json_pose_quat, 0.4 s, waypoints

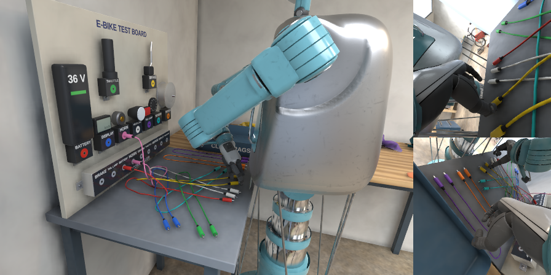R 358 -319 90, 18 -29 -94, -13 94 -31, 12, tips 17 28 106, 18 66 108, 6 43 74. L 194 -23 34, -31 -1 -95, 54 -82 -17, 44, tips 16 -5 123, 15 -85 121, 6 -43 74. Base. Camera 92 738 429, 26 -92 -30, -96 -29 4
{"right": {"position": [0.358, -0.319, 0.090], "rotation": [0.077, -0.077, 0.982, -0.152], "gripper": 0.012, "thumb": [0.017, 0.028, 0.106], "index": [0.018, 0.066, 0.108], "middle": [0.006, 0.043, 0.074]}, "left": {"position": [0.194, -0.023, 0.034], "rotation": [0.042, -0.943, -0.295, 0.150], "gripper": 0.044, "thumb": [0.016, -0.005, 0.123], "index": [0.015, -0.085, 0.121], "middle": [0.006, -0.043, 0.074]}, "base": [0.000, 0.000, 0.000]}

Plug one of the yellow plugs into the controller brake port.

{"right": {"position": [0.357, -0.319, 0.090], "gripper": 0.013, "thumb": [0.017, 0.027, 0.107], "middle": [0.006, 0.044, 0.075]}, "left": {"position": [0.194, -0.048, 0.038], "rotation": [-0.045, -0.944, -0.283, 0.164], "gripper": 0.019, "thumb": [0.017, -0.025, 0.107], "index": [0.017, -0.067, 0.108], "middle": [0.006, -0.044, 0.074]}}
